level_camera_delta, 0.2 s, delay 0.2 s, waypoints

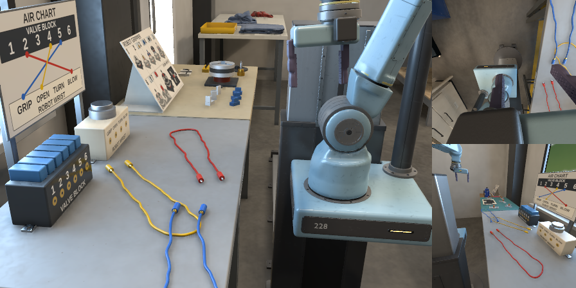R 208 172 728, 7 99 -15, -100 7 -2, 72. Camera 524, 0 38 93, 100 0 0

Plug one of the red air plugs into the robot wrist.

R397526547487491500500
